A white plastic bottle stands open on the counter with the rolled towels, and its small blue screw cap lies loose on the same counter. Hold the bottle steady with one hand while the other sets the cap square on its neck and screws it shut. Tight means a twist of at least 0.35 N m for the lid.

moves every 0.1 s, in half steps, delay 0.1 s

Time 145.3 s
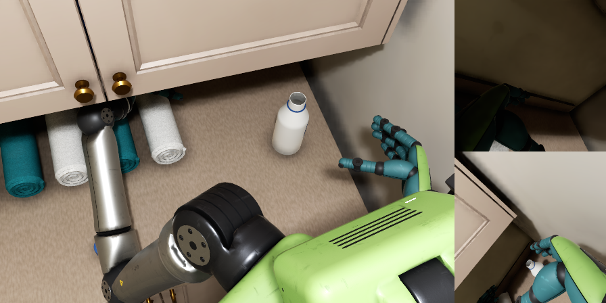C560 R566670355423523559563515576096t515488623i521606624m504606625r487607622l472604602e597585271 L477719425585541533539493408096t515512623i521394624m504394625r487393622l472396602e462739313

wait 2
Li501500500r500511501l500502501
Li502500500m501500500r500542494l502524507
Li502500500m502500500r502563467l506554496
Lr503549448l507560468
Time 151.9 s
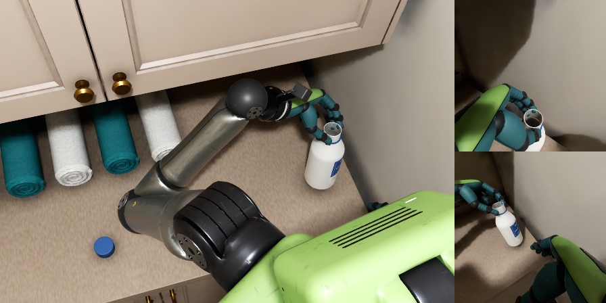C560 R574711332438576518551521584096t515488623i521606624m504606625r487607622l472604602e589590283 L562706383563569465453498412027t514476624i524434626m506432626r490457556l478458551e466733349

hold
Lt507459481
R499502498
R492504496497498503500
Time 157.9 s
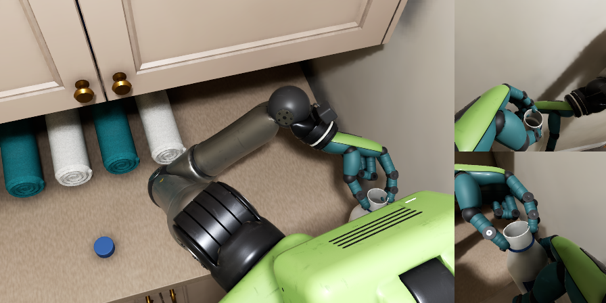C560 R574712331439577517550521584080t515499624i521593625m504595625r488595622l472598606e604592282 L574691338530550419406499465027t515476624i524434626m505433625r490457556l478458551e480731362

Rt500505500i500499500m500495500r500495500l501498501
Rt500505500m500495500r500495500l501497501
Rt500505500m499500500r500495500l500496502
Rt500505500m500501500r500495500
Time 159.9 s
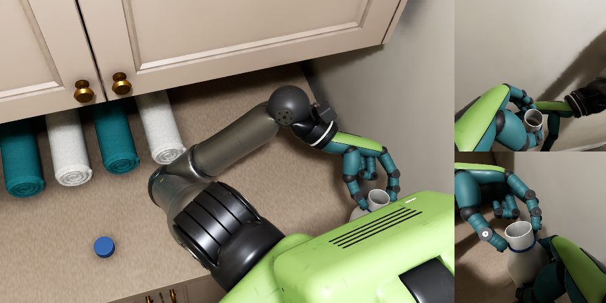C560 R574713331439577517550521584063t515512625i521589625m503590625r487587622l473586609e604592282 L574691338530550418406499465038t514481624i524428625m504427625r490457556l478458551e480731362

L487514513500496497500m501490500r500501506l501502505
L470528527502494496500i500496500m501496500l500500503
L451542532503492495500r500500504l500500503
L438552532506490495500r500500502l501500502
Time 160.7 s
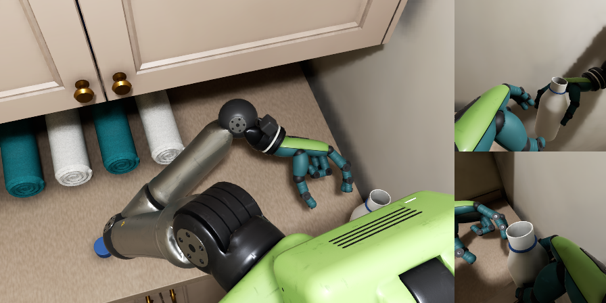C560 R574712331439577517550521584063t515512625i521589625m503590625r487587622l473586609e604592282 L555707347540553426410506456059t515491624i524416625m506416625r490459565l479460558e460734336

L422548499514496507500
L419546496515498509500
L420544493516500510500
L421542492517502512500
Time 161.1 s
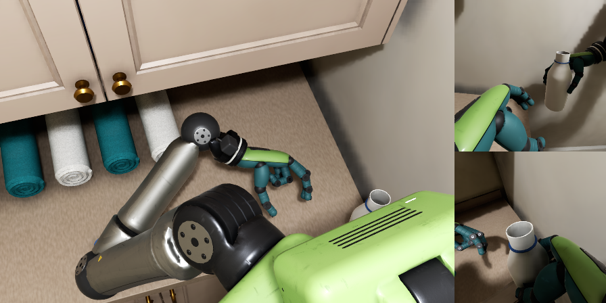C560 R574712331439577517550521584063t515512625i521589625m503590625r487587622l473586609e604592282 L538717348540563433411507454059t515491624i524416625m506416625r490460566l478461559e450731315

L420538491520506515500l501500500
L416534489521508516500
L416532489522508518500
L416530489524510517500
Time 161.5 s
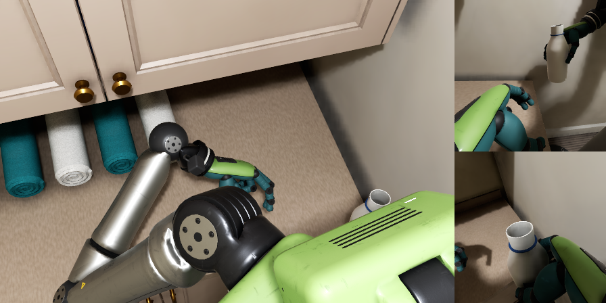C560 R574712331439577517550521584063t515512625i521589625m503590625r487587622l473586609e604592282 L520726346530576442409504458059t515491624i524416625m506416625r490460566l479461559e444725300

L416526489524512517500
Rt502543487m502485498 L416524489524512517500
L415520487525514515500
L415518487524516514500
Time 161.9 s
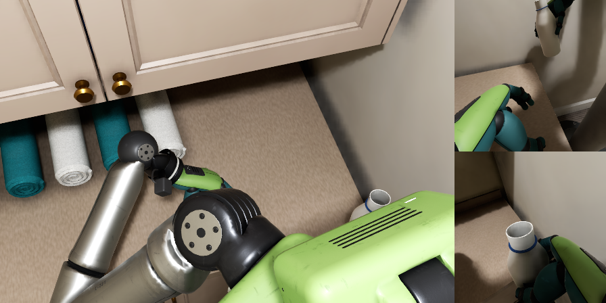C560 R574712331439577517550521584063t515512625i521589625m504590625r487587622l473586609e604592282 L501732344516588456406500466059t515491624i524416625m506416625r490460566l479461559e442717287

L413516488524516514500
L410516488524516511500
L409514487525518508500
L410512488523518507500
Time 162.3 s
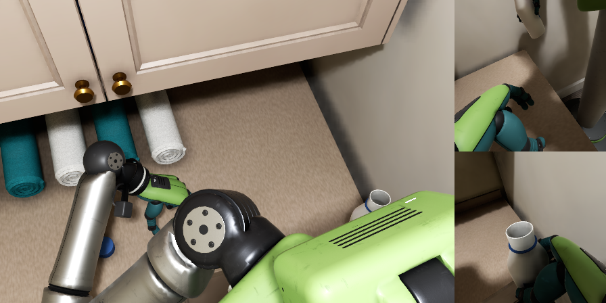C560 R574712331439577517550521584063t515512625i521589625m504590625r487587622l473586609e604592282 L481736342504596472403497477059t515491624i524416625m506416625r490460566l479461559e442711275

L410508488521518504500
L409508487521518501500
L409508487521518501500
L409508487520518499500
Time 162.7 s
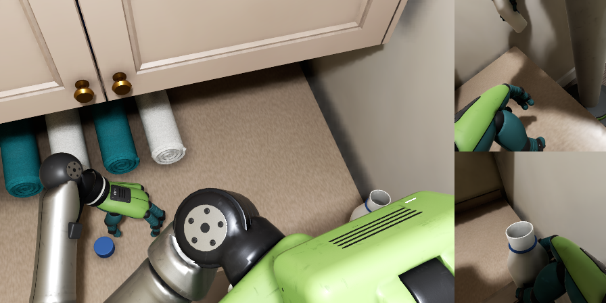C560 R574712331439577517550521584063t515512625i521589625m504590625r487587622l473586609e604592282 L461738340500599488401498489059t515491624i524416625m506416625r490460566l479461559e445706267

L424506490517516499500
L445504493512512498500
L472502497507506499500
hold
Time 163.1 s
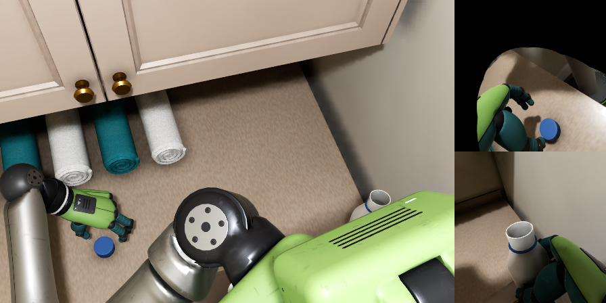C560 R574712331439577517550521584063t515512625i521589625m504590625r487587622l473586609e604592282 L446739338500600499400500499059t515491624i524416625m506416625r490460566l479461559e445704265

L500500500
hold
L499502498
L493520495
L486540493
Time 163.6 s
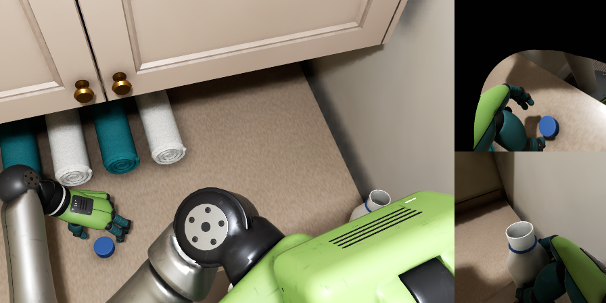C560 R574712331439577517550521584063t515512625i521589625m504590625r487587622l473586609e604592282 L446740338500600500400500500059t515491624i524416625m506416625r490460566l479461559e445704264

L491550495
L496552498t500497500i500503500m500502500
L499542498t500494500i500505500m500505500
L500526500i500505500m500505500
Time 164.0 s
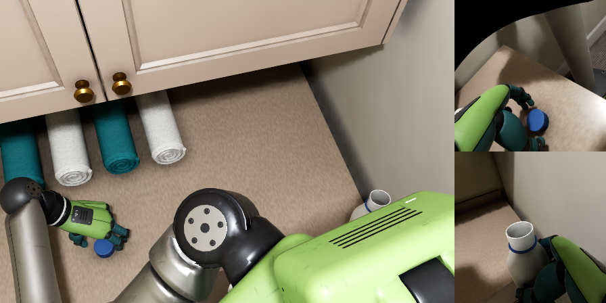C560 R574713331439577517550521584063t515512625i521589625m504590625r487587622l473586609e604592282 L444750337500600500400500500056t515489624i524418625m506418625r490460566l479461559e447707264

L500512500t500495500i500505500m500505500
Lt500496500i500505500m500505500
Lt499496500i500505500m500505500
Lt499496500i500505500m500505500
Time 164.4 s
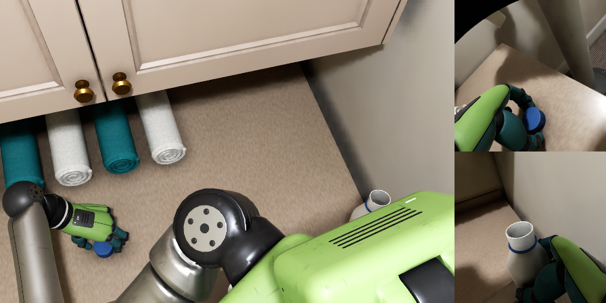C560 R574712331439577517550521584063t515512625i521589625m504590625r487587622l473586609e604592282 L444753337500600500400500500043t516483624i524425625m506424625r490460566l479461559e448708264

L500500500498500501500t500496500i500504500m500505500
Lt500496500i500504500m500505500
Lt500501500i500499500m500501500
Lt501486498i499506499m500507498r500500499l500500499
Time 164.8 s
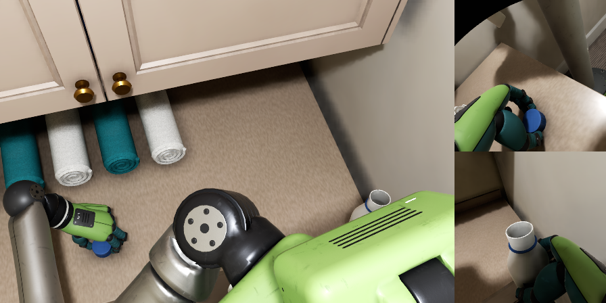C560 R574712331439577517550521584063t515512625i521589625m504590625r487587622l473586609e604592282 L444753337500600499400500500037t515481624i524429625m506429626r490460566l479461559e448708264

Lt503470491i498514496m500514494r500500497l500500497
Lt505458483i498521494m499520491
L503498500r500500497l501499497
L518482509t504459483i497522493m500521491r500500497
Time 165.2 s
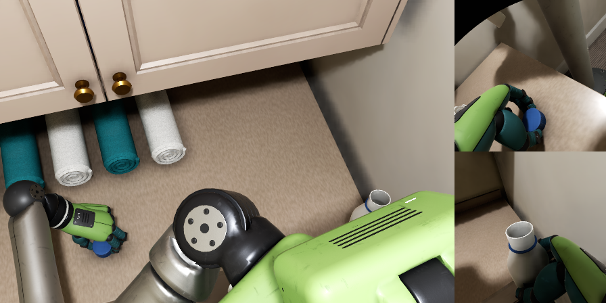C560 R574712331439577517550521584063t515512625i521589625m504590625r487587622l473586609e604592282 L444753337500600499400500500032t516477624i524429625m505430625r490460563l479461557e448708264

L536462519501498502500l501499498
L557450531501496502500r500500497l500500498
L573444539502496499500
L584448540500496497500r500499497l500500498
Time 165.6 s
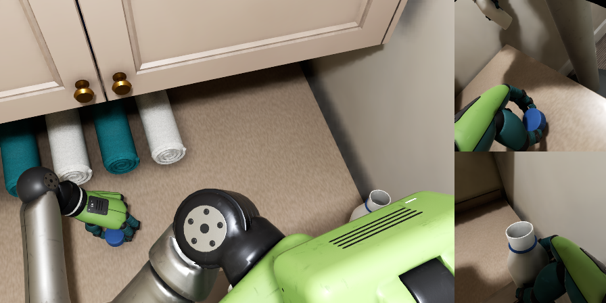C560 R574712331439577517550521584063t515512625i521589625m504590625r487587622l473586609e604592282 L453744342499600500400499498033t515477624i524430625m507430625r490460560l479460554e447708266

L590456538499496496500
L593466535498496494500
L596476535496498493500r500499499l500499499
L598484531497498490500
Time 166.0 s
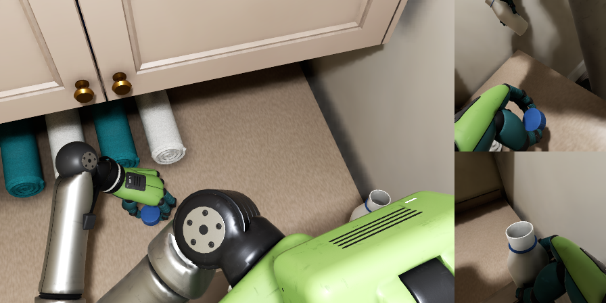C560 R574712331439577517550521584063t515512625i521589625m504590625r487587622l473586609e604592282 L473735350502600499400501495032t515477624i524430625m507430625r490459557l478460552e444711273

L601490529494500487500
L603494525495500484500r500499499l500499499
L603496522493502482500
L603496519492502481500
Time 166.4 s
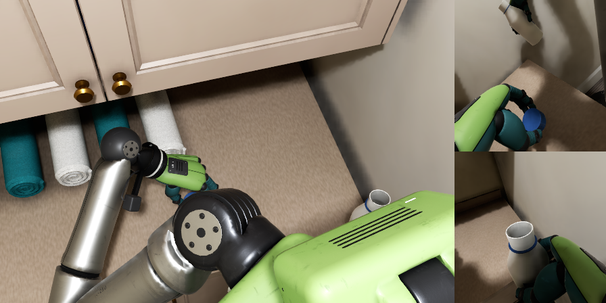C560 R574713331439577517550521584063t515512625i521589625m504590625r487587622l473586609e604592282 L496733356511599494401511495032t515477624i524430625m507430625r490458556l478458551e442717285

Rt503543487m500486499 L604496516491504479500
L603494512491504479500
L603488509491504479500
L603482506491506479500
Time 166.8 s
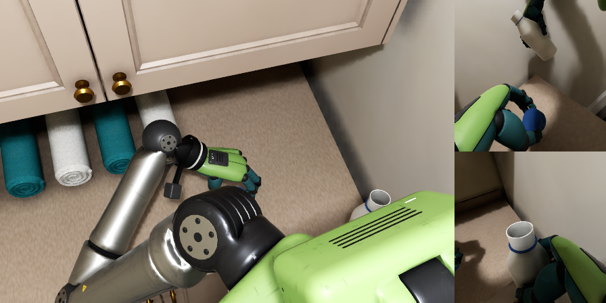C560 R574713331439577517550521584063t515512625i521589625m504590625r487587622l473586609e604592282 L519732358525596487403525496032t515477624i524430625m507430625r490458556l478458551e445725299

L602478505492506481500
L601472503492506484500
L598464500492506484500
L597456498493506485500
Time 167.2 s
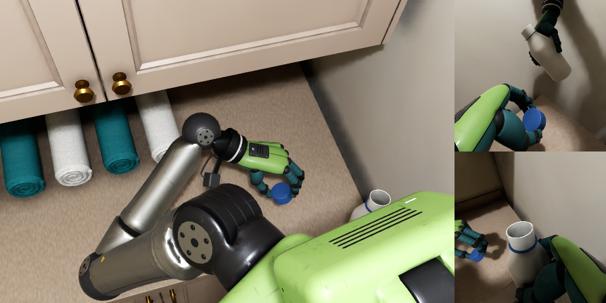C560 R574712331439577517550521584063t515512625i521589625m504590625r487587622l473586609e604592282 L541726359536591479407537499032t515477624i524430625m507430625r490458556l478458551e452732315

L594452495493506488500
L592446492495508491500
L586440492495508494500
L584432489495506497500
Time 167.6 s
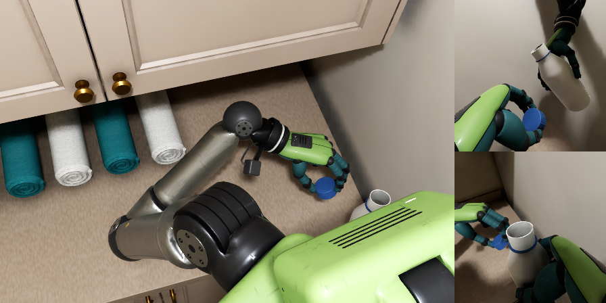C560 R574713331439577517550521584063t515512625i521589625m504590625r487587622l473586609e604592282 L561715357541587472410544503032t515477624i524430625m507430625r490458556l478458551e462736336

L578428485496506498500
L573422482497508503500
L566416480498508507500
L554412474499508511500
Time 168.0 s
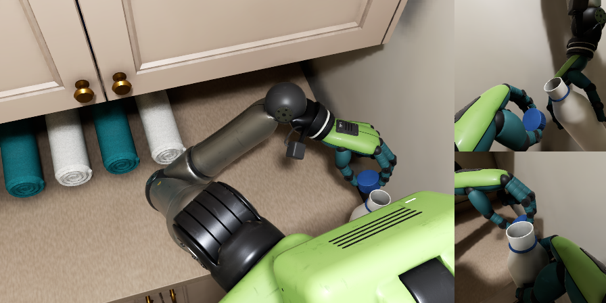C560 R574713331439577517550521584063t515512625i521589625m504590625r487587622l473586609e604592282 L577699353538586467410542506032t515477624i524430625m507430625r490458556l478458551e479732360

L539412468499508514500
L511428466498506517500
L487446465500506518500
L469470468500506518500
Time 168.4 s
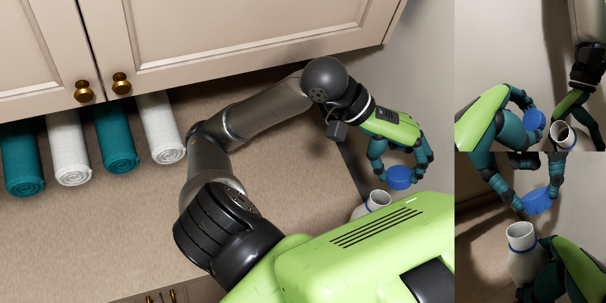C560 R574713331439577517550521584063t515512625i521589625m504590625r487587622l473586609e604592282 L582682346526590465406532511032t515477624i524430625m507430625r490458556l478458551e499717381

L460488473500506516500
L462500482500504510500
L474504490499502506500
L488504495
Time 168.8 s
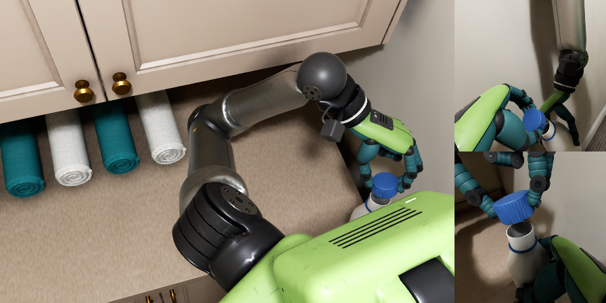C560 R574712331439577517550521584063t515512625i521589625m504590625r487587622l473586609e604592282 L574680341516592465403522514032t515477624i524430625m507430625r490458556l478458551e501710387

hold
hold
hold
L501504502
L503508503500502500500
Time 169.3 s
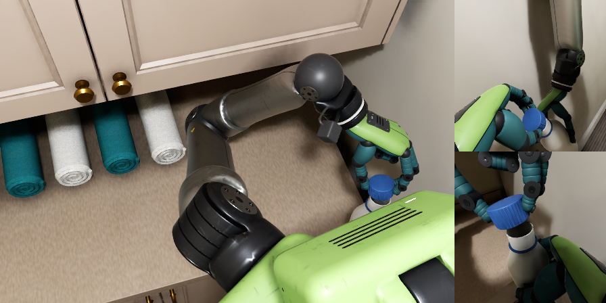C560 R574712331439577517550521584063t515512625i521589625m504590625r487587622l473586609e604592282 L573681340515592464403521514032t515477624i524430625m507430625r490458556l478458551e500710386

L503510503499504498500
L501510502
L500508500
L500508497
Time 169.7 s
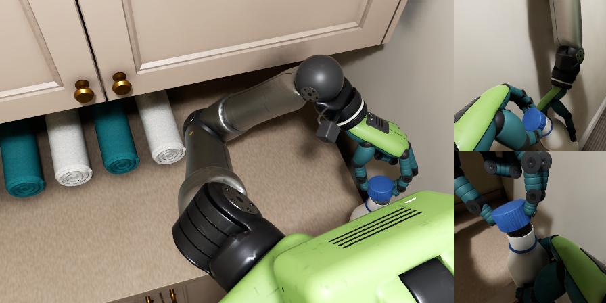C560 R574712331439577517550521584063t515512625i521589625m504590625r487587622l473586609e604592282 L574683341515592463404522516032t515477624i524430625m507430625r490458556l478458551e499712385

L500510497
L500510497
L500506497
L502502496
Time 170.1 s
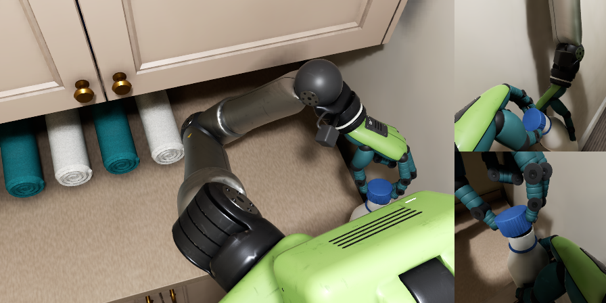C560 R574712331439577517550521584063t515512625i521589625m504590625r487587622l473586609e604592282 L574685340515592463404522516032t515477624i524430625m507430625r490458556l478458551e497714384

L506500495
L506500495503500503500
L503500495505500503500
L503502495508502506500
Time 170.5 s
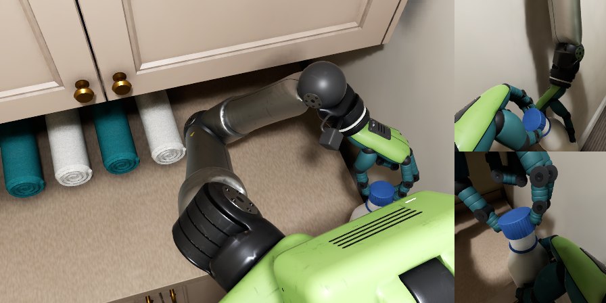C560 R574713331439577517550521584063t515512625i521589625m504590625r487587622l473586609e604592282 L575685339514593465404520516032t515477624i524430625m507430625r490458556l478458551e499713385

L506504498510504512500
L506506498511504514500
L502506496511502514500
L499508496510502512500
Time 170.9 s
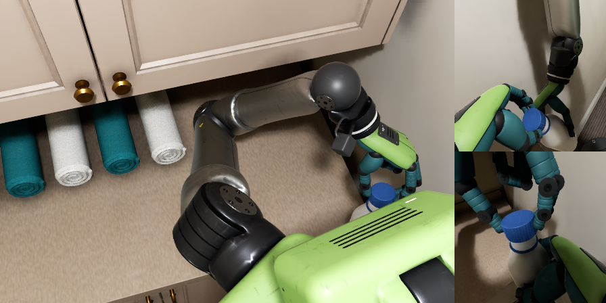C560 R574713331439577517550521584063t515512624i521589625m504590625r487587622l473586609e604592282 L575686339505596472403511520032t515477624i524430625m507430625r490458556l478458551e504709388

L500510497509502508500e507480512
L500510497e492484509
L500510497501500502500e482488507
L500510497e484496503
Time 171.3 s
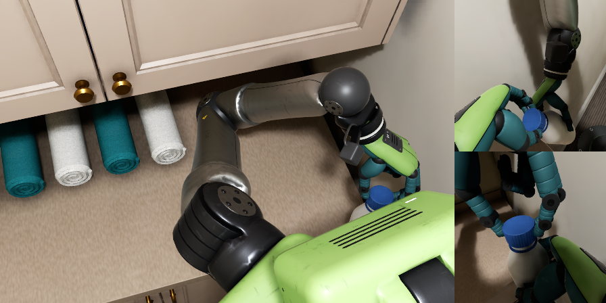C560 R574712331439577517550521584063t515512624i521589625m504590625r487587622l473586609e604592282 L575688338500597476402505521032t515477624i524430625m507430625r490458556l478458551e505704390

L499510498
L499510498
R500500500500500500500 L500500500
hold
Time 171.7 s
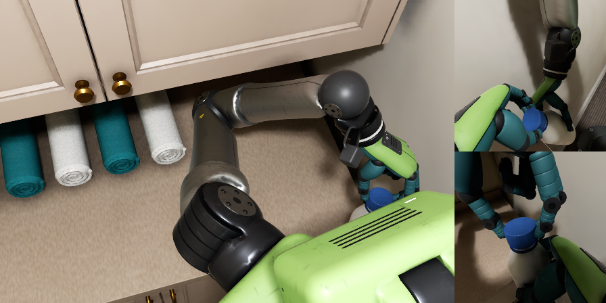C560 R574713331439577517550522584063t515512624i521589625m504590625r487587622l473586609e604592282 L575689338500597476402505521032t516477624i524430625m507430625r490458556l478458551e503704391

hold
hold
hold
Lt505459482m498521492r499499500
hold
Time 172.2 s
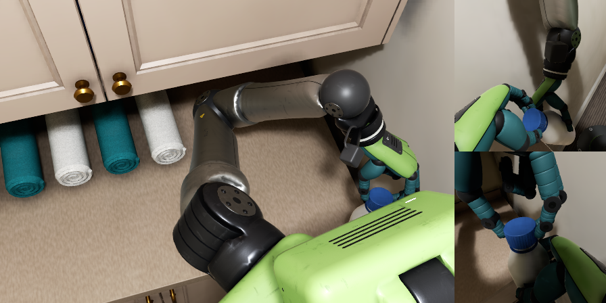C560 R574713331439577517550521584063t515512624i521589625m504590625r487587622l473586609e604592282 L575689338499597476402505521033t515477624i524430625m507430625r490458556l478458551e504703391

L498500501499518496500
L498500501500544490500
L500500500500568484500
L500502500499584480500
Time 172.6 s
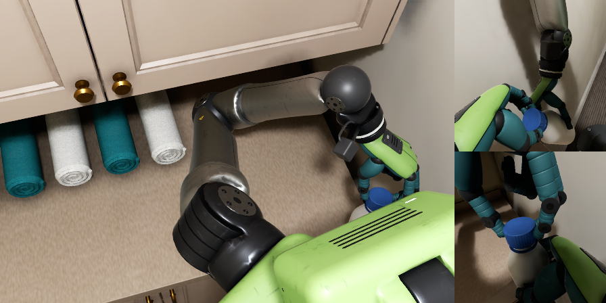C560 R574713331439577517550521584063t515512625i521589625m504590625r487587622l473586609e604592282 L575689338499597476407508536032t518477624i523429625m504431625r489457556l478458551e504705390

L500502500499590477500t501459483m501519493
L500500500499592477500
L500500500499584480500
L500500500499572483500t501463486i499521494m501518493
